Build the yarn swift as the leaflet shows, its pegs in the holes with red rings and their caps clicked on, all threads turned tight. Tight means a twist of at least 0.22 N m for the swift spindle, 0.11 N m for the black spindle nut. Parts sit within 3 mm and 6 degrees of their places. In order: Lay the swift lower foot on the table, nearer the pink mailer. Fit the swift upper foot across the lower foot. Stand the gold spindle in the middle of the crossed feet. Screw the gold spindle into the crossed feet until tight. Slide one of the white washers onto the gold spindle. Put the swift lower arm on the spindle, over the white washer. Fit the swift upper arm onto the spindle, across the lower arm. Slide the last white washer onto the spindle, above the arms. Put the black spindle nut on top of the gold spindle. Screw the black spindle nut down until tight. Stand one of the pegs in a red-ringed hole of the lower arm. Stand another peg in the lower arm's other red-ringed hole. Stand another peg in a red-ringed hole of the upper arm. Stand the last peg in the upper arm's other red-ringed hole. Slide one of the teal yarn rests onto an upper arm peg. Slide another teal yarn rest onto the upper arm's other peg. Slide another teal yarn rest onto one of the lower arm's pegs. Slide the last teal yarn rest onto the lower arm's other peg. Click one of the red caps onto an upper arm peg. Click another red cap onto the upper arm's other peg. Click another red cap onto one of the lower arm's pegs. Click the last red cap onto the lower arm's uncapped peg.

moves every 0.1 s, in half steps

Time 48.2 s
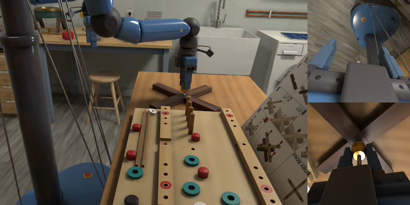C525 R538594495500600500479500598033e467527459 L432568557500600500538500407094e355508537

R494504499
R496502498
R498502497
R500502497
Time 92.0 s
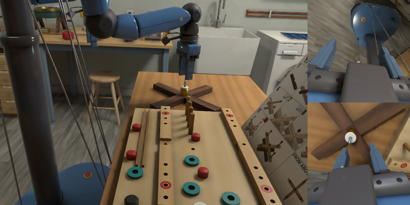C525 R536579487500600500528500404046e462528456 L433568558500600500538500407094e355508537

R475462410500556500500
R480480428498546501500
R485492449498534501500
R485496449498534501500
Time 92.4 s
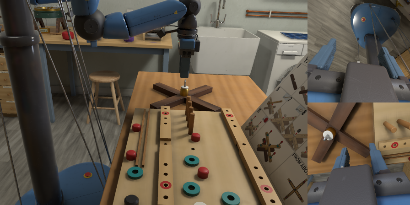C525 R532574471500600500494500400046e455529453 L432568557500600500538500407094e355508537

R482498437500540500508
R477498413500554500500
R469502392498568501500
R468506383498574501500
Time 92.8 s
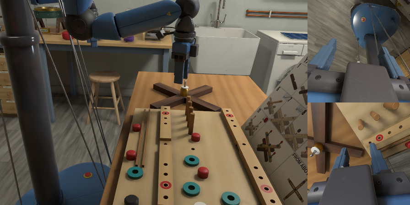C525 R527573452500600500454500411053e448529452 L433568558500600500538500407094e355508537

R468512383500574500500
R470516393499568498500
R475518407497560500500
R483514431498544501500
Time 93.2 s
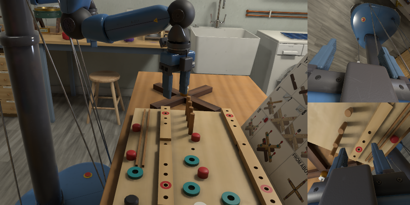C525 R520577428500600501416501446054e446528454 L433568557500600500538500407094e355508537

R488510452498530501500
R485514449498532501500
R482520434497542500500
R479530416497552500500
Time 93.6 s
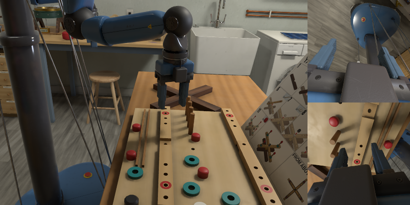C525 R517580416500600500404500472054e448529455 L433568557500600500538500407094e355508537

R476540409500556500500
R481542430500544500500
R488536459498526501500
R496520484498512501500
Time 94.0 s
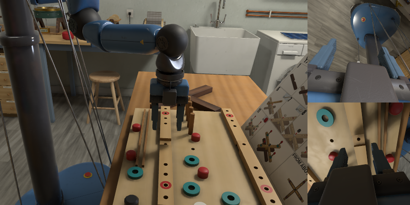C525 R514588401500600501400500502054e452529452 L433568557500600500538500407094e355508537

hold
hold
hold
hold
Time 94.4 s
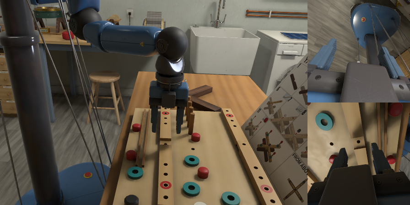C525 R513589400500600500400500506054e453529452 L433568558500600500538500407094e355508537

hold
R500532497
R500560497
R500558500
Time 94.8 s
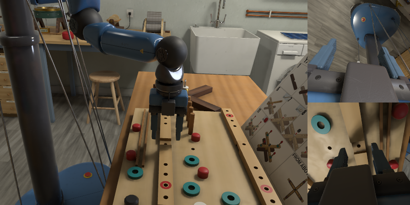C525 R513596400500600500400500506054e453529451 L433568557500600500538500407094e355508537

R501542502
R500522500
hold
R500498500
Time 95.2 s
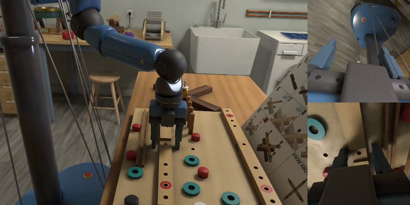C525 R513602400500600500400500506054e454529451 L433568557500600500538500407094e355508537

R500498500499500498460
R500500500499500498460
R500500500500500500460
hold
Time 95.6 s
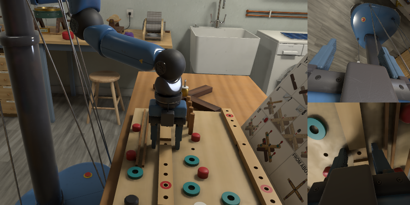C525 R513602400500600500400500506054e454529451 L433568557500600500538500407094e355508537

hold
R500500500500500500460
hold
hold
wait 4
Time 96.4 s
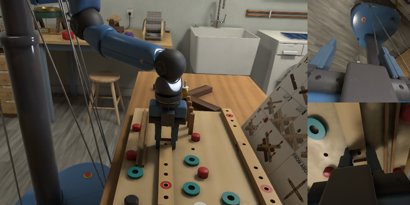C525 R513602400500600500400500506032e454529451 L433568557500600500538500407094e355508537

R503478518500496500500
R508456539500490500500
R514446564500484500500
R519446582500480500500
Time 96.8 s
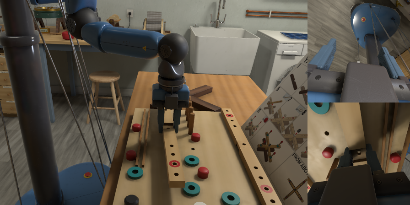C525 R515594408500600500400500498032e450529454 L433568557500600500538500407094e355508537

R518460576500482500500
R513472559503486500500
R512478548503488500500
R512480548502488499500
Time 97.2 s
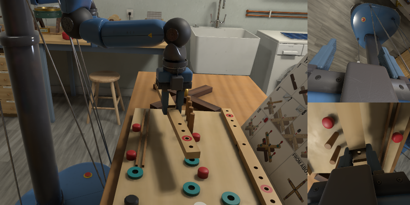C525 R519586424500600500401500485032e445528455 L433568557500600500538500407094e355508537

R516474570500482500500
R522466595500478500500
R525464610502474499500
R527468616503472500500
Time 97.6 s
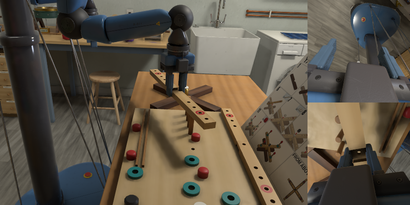C525 R523580445500600499405500468032e443528453 L433568557500600500538500407094e355508537

R528474615503472500500
R527482606502474499500
R519490582502480499500
R512494558501486502500
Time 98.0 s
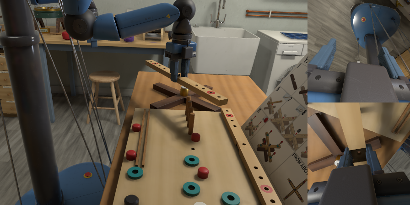C525 R527576466500600500412500452032e449529451 L433568557500600500538500407094e355508537

R512496551501488502500
R515498558502486499500
R519502578502480499500
R522508592500478500500
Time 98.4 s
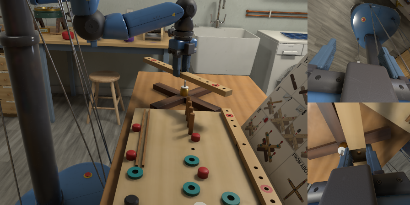C525 R531577481500600500419500441032e455529453 L432568557500600500538500407094e355508537

R518516576500482500500
R512524548503488500500
R505516521503494500500
hold
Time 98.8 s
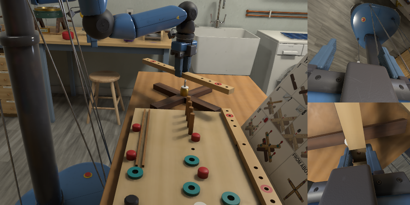C525 R533580490500600500424500435032e461528456 L433568558500600500538500407094e355508537

hold
hold
R514506512493500507500
R528514522486500515500
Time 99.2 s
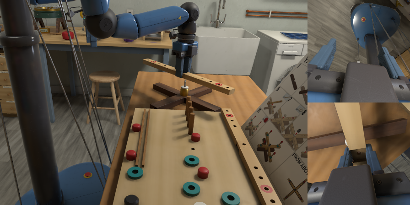C525 R535581492496600497425495435032e464528457 L432568557500600500538500407094e355508537

R527514520486500515500
R518512514489500513500
R507510507493500510500
R500512500493500507500
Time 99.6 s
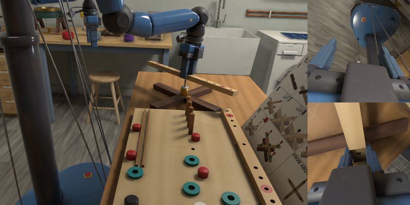C525 R538585494487598489426482436032e474525463 L433568558500600500538500407094e355508537

R499514498
R500516500
R501512502
R501508502
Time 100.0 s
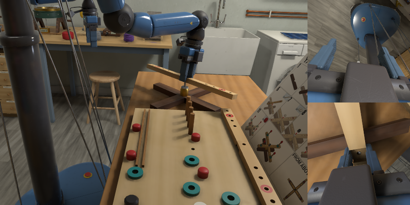C525 R538588494486598488426481436032e476525464 L432568557500600500538500407094e355508537

R499504498502500499500
R497500495504500495500
R495500496511500487500
R496502498514500482500
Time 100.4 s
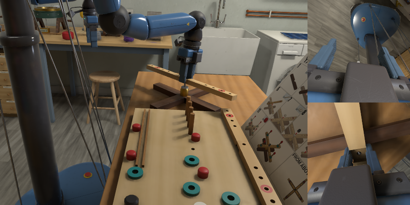C525 R538589494493600493425490435032e472526462 L433568558500600500538500407094e355508537

R499502498513500483500
R500504500511500487500
hold
R500500500502500499500
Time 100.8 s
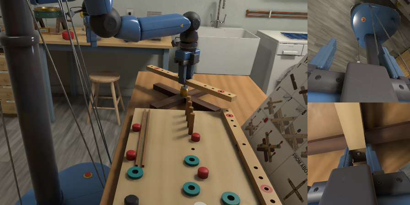C525 R538589494500600500424500435032e466527459 L433568557500600500538500407094e355508537

hold
hold
R500510500
R500520500
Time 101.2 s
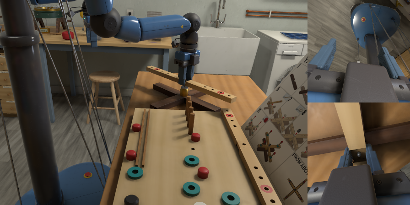C525 R538591494500600500424500435032e466527459 L433568557500600500538500407094e355508537

R500520500
R500514500500500500516
R501506502
hold
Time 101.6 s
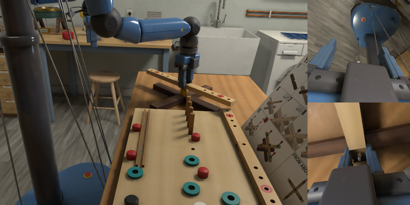C525 R538594494500600500424500435032e466527459 L433568557500600500538500407094e355508537

R500500500
hold
hold
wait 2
R503472488499492498500
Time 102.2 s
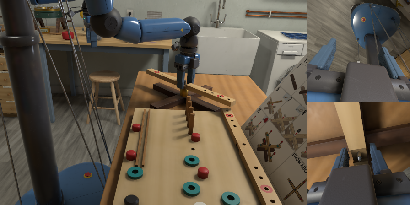C525 R538594494500600500424500435048e467527459 L433568557500600500538500407094e355508537

R509446471499478496500
R522444438500452493500
R532454411497430490500
R531472413495432489500
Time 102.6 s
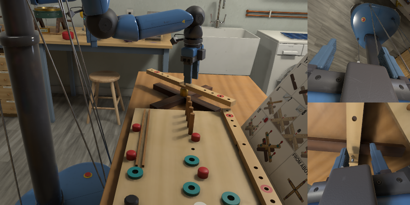C525 R542583484505600500444503417048e464528456 L433568558500600500538500407094e355508537

R524488431494446492500
R521494443495454493500
R522496445494456495506
R526498427491442494500
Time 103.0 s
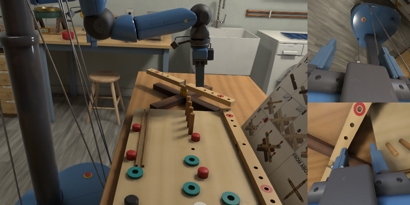C525 R548580468511599500487502401048e463528454 L433568557500600500538500407094e355508537

R533502405489426495500
R535506394490418500500
R535510391488414504500
R535514391488414504500
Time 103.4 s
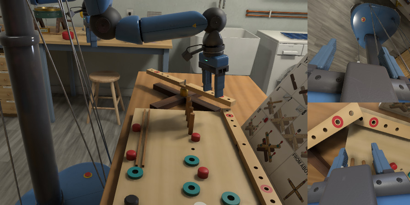C525 R556582445512599501547495412054e469527451 L432568557500600500538500407094e355508537

R537518390490412507500
R536520388491410509500
R536520386493408510500
R532520393494416512500
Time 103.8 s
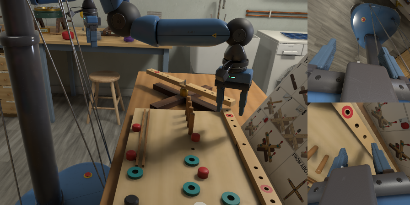C525 R564586420505600501592496462054e484522443 L433568557500600500538500407094e355508537

R525516418496436508500
R515510450496458505500
R506502478497480502500
hold
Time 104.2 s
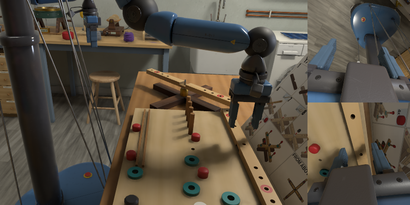C525 R568589408500600500600500495054e494517436 L433568557500600500538500407094e355508537

R500498503500500500500
hold
hold
R500532500
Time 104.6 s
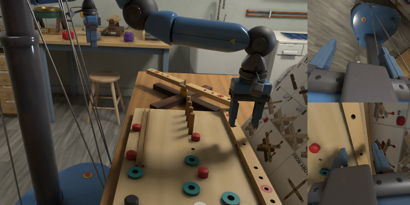C525 R568589408500600500600500495054e494517436 L433568557500600500538500407094e355508537

R500562500
R500558503
R501540502
R500522500
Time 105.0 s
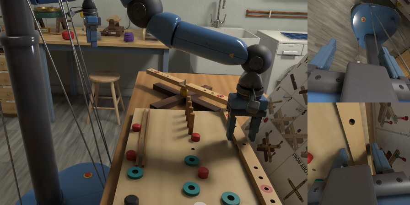C525 R568600408500600500600500495054e497515435 L433568557500600500538500407094e355508537

hold
hold
R500498500500500500460
R500500500500500500460
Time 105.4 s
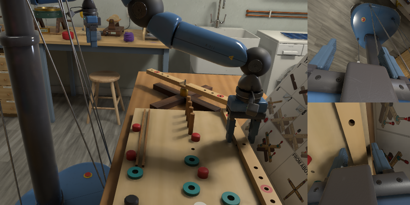C525 R568601408500600500600500495054e498515435 L433568557500600500538500407094e355508537

R500500500500500500460
hold
R500498500500500500461
hold
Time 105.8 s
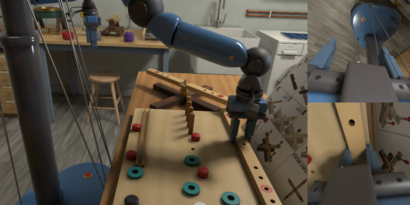C525 R568601408500600500600500495031e498515435 L433568557500600500538500407094e355508537

hold
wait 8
R500492500
R498488497
R489490478
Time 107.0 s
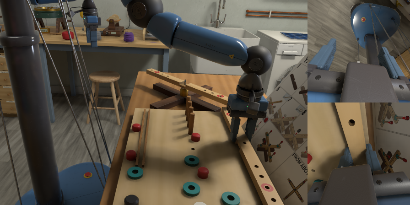C525 R568600408500600500600500495031e497515435 L433568557500600500538500407094e355508537

R481492457
R478488452
R480478458
R488444477
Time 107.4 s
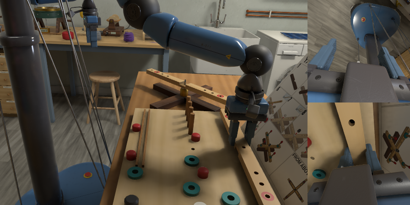C525 R564597398500600500600500495031e494516432 L433568557500600500538500407094e355508537

R496412501500502500500
R496398532500508500500
R491404566498514501500
R487426595498520501500
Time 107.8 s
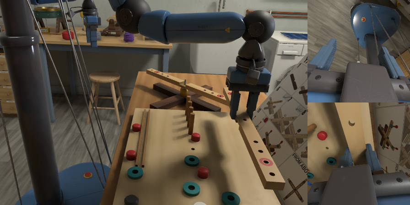C525 R562577404501600499599499489031e488520437 L433568557500600500538500407094e355508537

R485452617501526502500
R483474628503530500500
R483490630503530500500
R484500632501530502500
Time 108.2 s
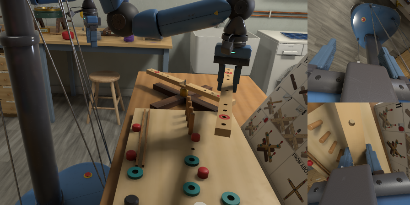C525 R558570431500600500595499468031e481524446 L433568557500600500538500407094e355508537

R484506632500530500500
R484512632502530499500
R483516630503530500500
R483520630501530502500
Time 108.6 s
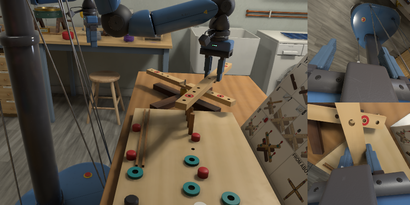C525 R554572460500600500585500447031e476526454 L433568557500600500538500407094e355508537

R483524630500530500500
R483526628502530499500
R483524620503528500500
R487520595501522502500
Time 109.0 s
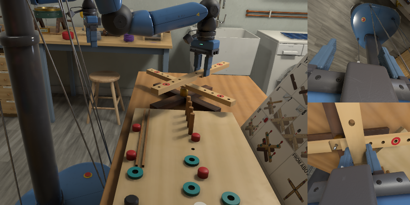C525 R551577484500600499572499431031e475525460 L433568557500600500538500407094e355508537

R491514566500514500500
R496508535502508499500
hold
hold
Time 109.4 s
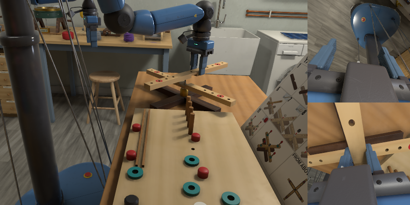C525 R549580496500600500565500424031e476525463 L433568558500600500538500407094e355508537

hold
R486506518
R473516531
R477524526
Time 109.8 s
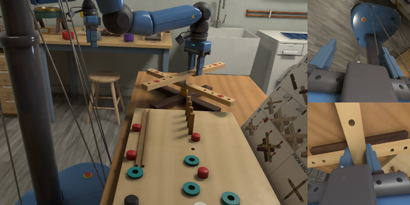C525 R547581498500600500565500424031e475525463 L433568557500600500538500407094e355508537

R488524514
R496520505
R500518500
R502514499
